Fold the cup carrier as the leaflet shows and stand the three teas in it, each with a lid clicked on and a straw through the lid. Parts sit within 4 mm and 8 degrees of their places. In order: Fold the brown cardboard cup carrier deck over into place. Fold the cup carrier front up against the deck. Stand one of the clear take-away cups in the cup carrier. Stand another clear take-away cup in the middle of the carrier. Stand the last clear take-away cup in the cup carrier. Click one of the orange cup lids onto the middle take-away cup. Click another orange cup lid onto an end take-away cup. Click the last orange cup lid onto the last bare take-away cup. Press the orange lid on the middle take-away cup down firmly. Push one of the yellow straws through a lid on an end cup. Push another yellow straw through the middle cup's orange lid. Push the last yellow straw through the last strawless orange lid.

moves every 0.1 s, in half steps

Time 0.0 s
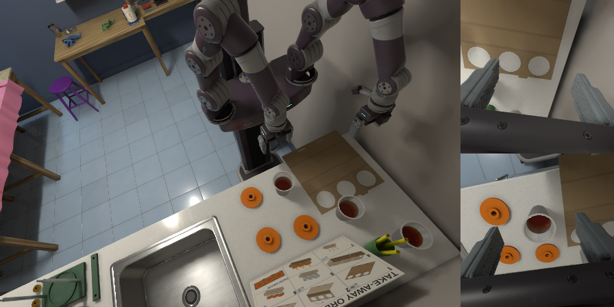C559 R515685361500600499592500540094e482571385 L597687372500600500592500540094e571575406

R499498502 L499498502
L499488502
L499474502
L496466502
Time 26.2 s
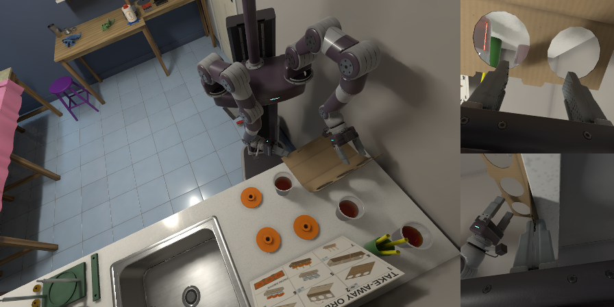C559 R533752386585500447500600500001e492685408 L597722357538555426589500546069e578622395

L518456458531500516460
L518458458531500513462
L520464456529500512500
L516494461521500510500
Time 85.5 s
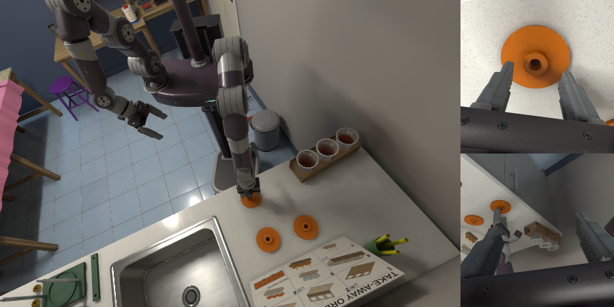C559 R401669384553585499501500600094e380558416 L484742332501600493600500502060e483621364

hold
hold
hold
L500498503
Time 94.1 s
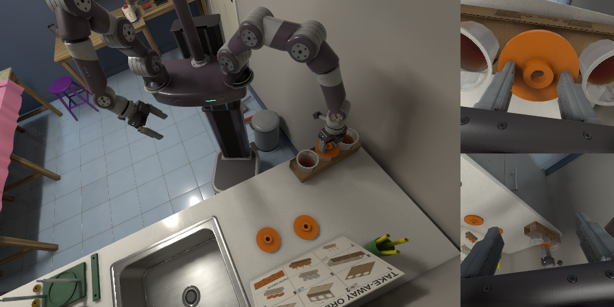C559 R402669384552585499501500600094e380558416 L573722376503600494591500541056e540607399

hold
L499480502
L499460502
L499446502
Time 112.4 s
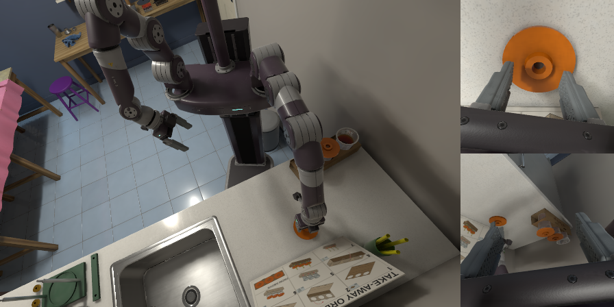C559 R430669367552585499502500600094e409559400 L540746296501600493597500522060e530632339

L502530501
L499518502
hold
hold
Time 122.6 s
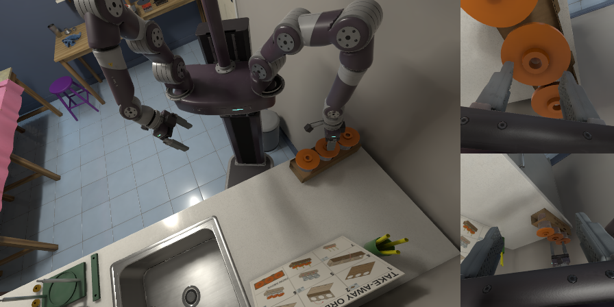C559 R431669368552585498502500600094e409558399 L574715377514599499511500599060e563589380

L503526497
L501522498
L499520502
L499518502
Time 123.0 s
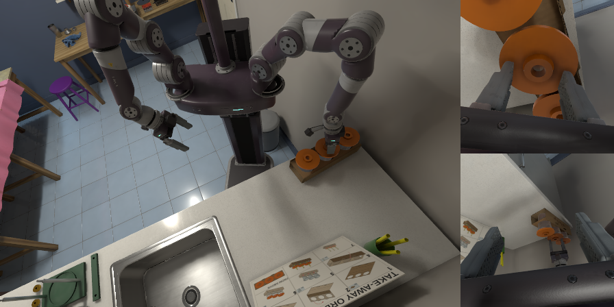C559 R431669367552585499502500600094e409558399 L575721377514599499511500599060e565594378

L499512502
hold
L499500502500500500460
L499500502500500500460
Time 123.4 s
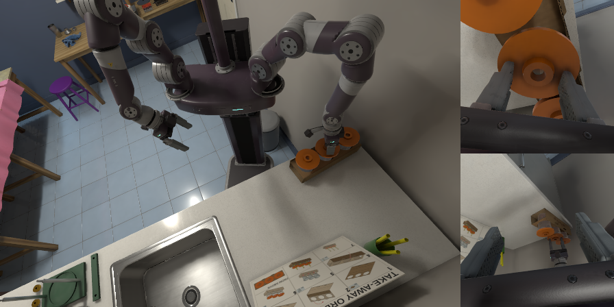C559 R430669368552585498502500600094e409558399 L575722376514599498511500599046e566596378

L497500503500498500460
L497500503500498500490
L499500502500500500490
L499500502500500500490
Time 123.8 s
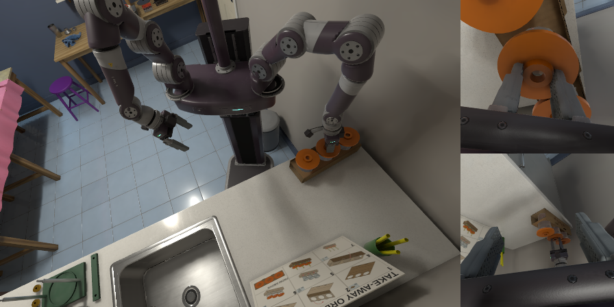C559 R431669368552585499502500600094e409558399 L575722376514599498510500599038e566596378

hold
hold
hold
hold
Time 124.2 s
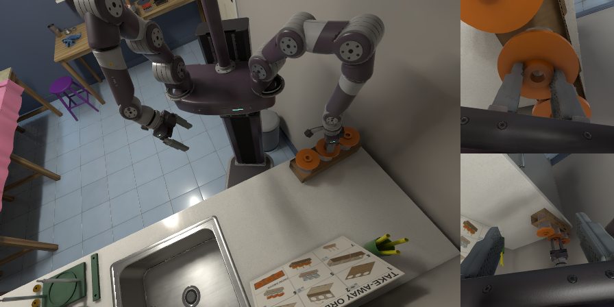C559 R431669368552585499502500600094e409558399 L575722376514599498510500600038e566596378

L499492502
L499484502
L500482500
L501488498
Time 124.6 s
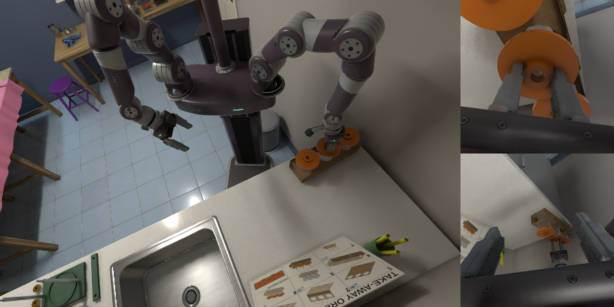C559 R431669367552585499502500600094e409558399 L575721376514599498510500600038e565594379

L501496498
L500504500
L499510502
L499510502
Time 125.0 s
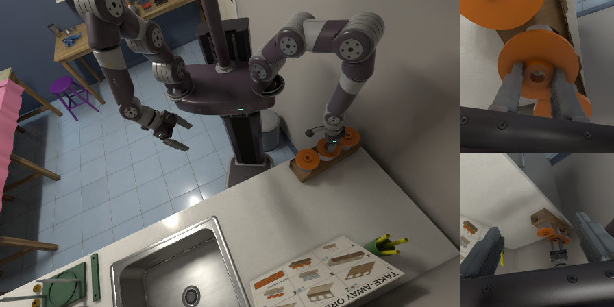C559 R431669368552585499502500600094e409558399 L575722376514599499510500600038e565595378

L500506500
L500502500500500500518
hold
hold
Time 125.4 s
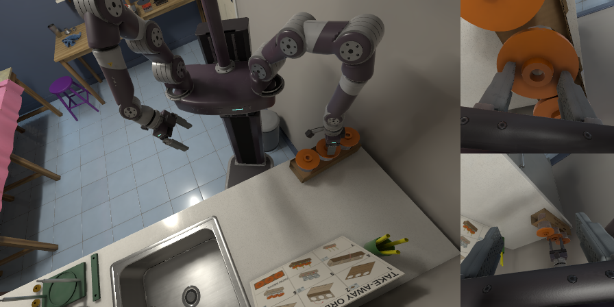C559 R430669368553585498502500600094e409558399 L575722376513599499510500600056e566596378

hold
hold
hold
L498474499
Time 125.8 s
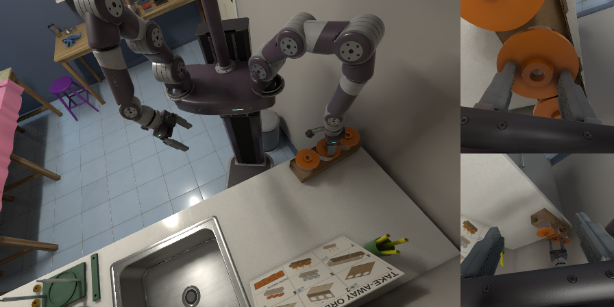C559 R431669368552585498502500600094e409558399 L575722376513599499510500600056e565594378

L498448493498502499505
L502430470493510499500
L504430443490518499500
L507438416489526498500
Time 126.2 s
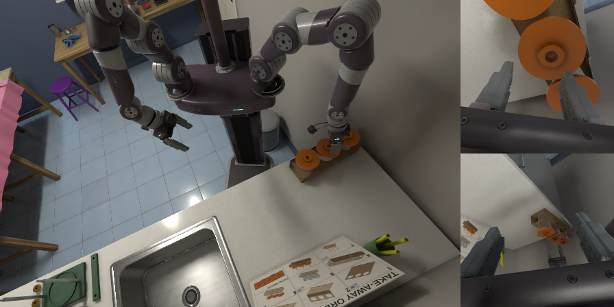C559 R431669368552585499502500600094e409558399 L576710370514599494516504599061e559585380

L509446394490534496500
Re502500501 L513456384491536495500e474480466
L514462383492534493500e477490462
L514466380494532492500
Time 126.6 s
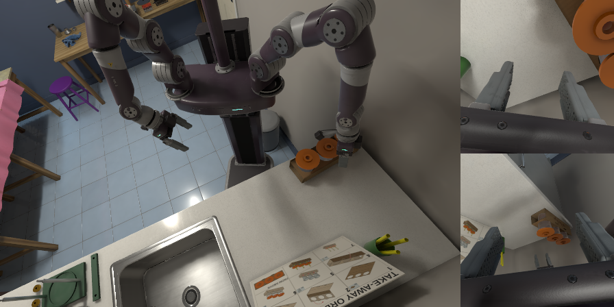C559 R431669367552585498502500600094e409558399 L579701347515598484540509591061e553580374

L514466374494532489500
L511472374494530489500
L510476376491530489500
L511480377489528491500
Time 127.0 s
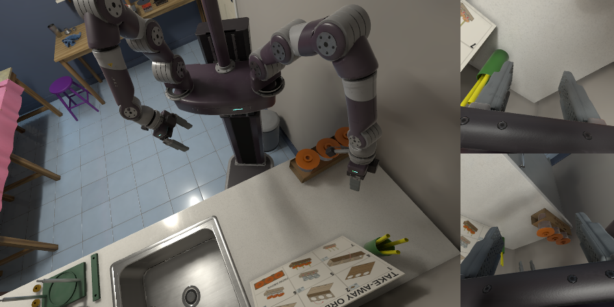C559 R431669367552585498502500600094e409558399 L583696321518596477559508580061e549583366

L512482376491526489500
L514490374493524486500
L514498383496522483500
L513510403497520482500
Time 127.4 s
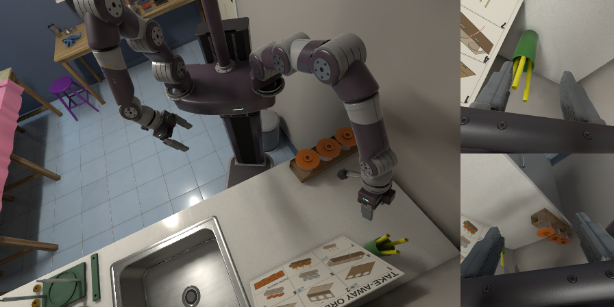C559 R431669367552585498502500600094e409558399 L587694296522593471573504568061e548593357

L508522430499514483500
L504518461498508490500
L501506487
hold
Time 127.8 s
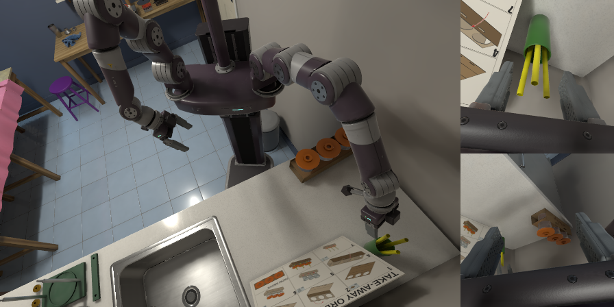C559 R431669367552585499502500600094e409558399 L588697286526591469578499563061e547601352

L496498505498500499500
L497498503
hold
L500498500500500500472
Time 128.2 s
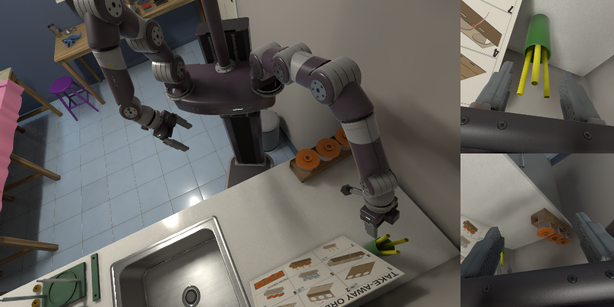C559 R431669368552585499502500600094e409558399 L588697286527591469578499563061e547601352

L508498491
L518500479
L524502473499500502500
L525506471500500503500
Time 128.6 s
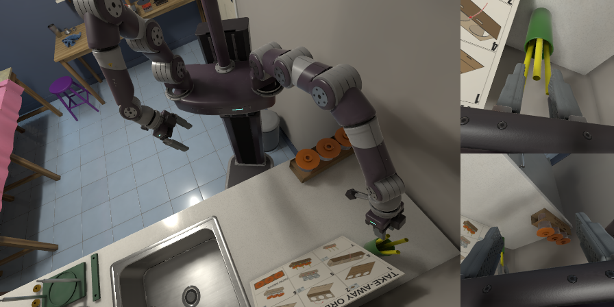C559 R431669367552585498502500600094e409558399 L592698282526591469578499563033e549606350

L518520479
L510536488
L504548495
L501550498
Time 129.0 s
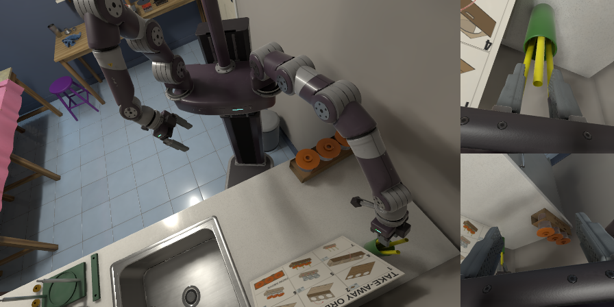C559 R431669367552585499502500600094e409558399 L595705278525592469578500563033e551617348

L500550500
L500548500
L499530502
L497510503
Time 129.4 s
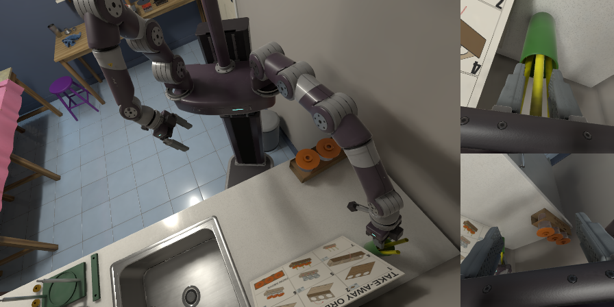C559 R431669367552585499502500600094e409558399 L595715278525592469578500563033e551626347

hold
hold
hold
hold
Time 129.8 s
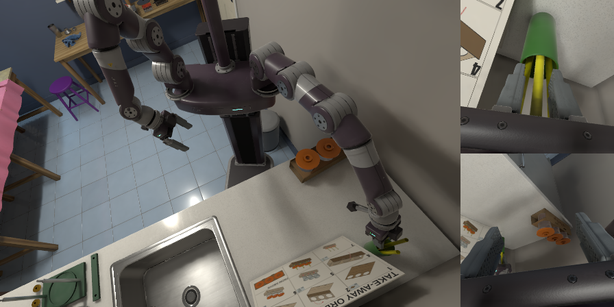C559 R431669368552585499502500600094e409558399 L595715278525592469578500563033e551626347

L500498503
hold
L499496504
hold
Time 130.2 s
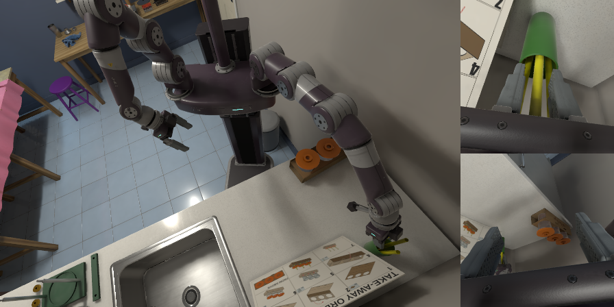C559 R431669367552585499502500600094e409558399 L595715278525592469578500563033e551626347

hold
hold
L499496502500500500497
hold
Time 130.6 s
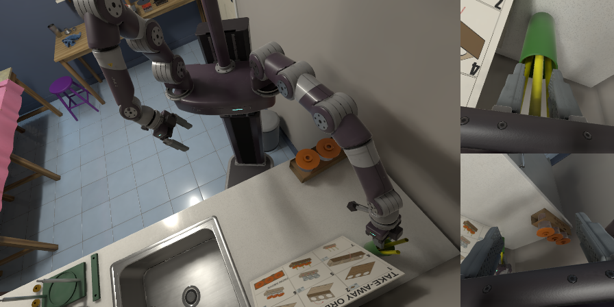C559 R431669367552585499502500600094e409558399 L595715278525592469578500563030e551626347

L499498502500500500497
L497498503
L497496503500500500497
hold
